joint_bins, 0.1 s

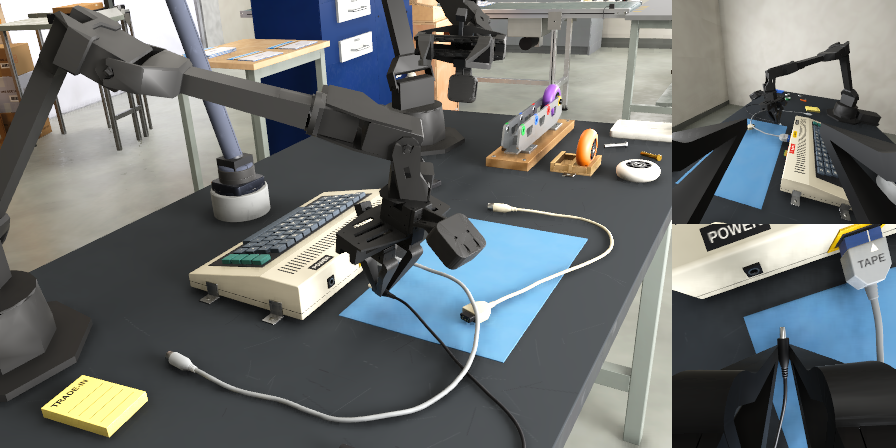R joints 39 36 74 10 79 45, 410 -146 35, -22 4 -97, 16 99 0, 9. L joints 22 -21 144 106 55 57, 298 201 236, 26 -96 -13, -96 -27 5, 66. Camera 835 -722 442, -60 69 -41, 78 62 -8

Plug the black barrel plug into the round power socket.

130 126 131 126 128 118 0 128 128 128 128 128 128 255
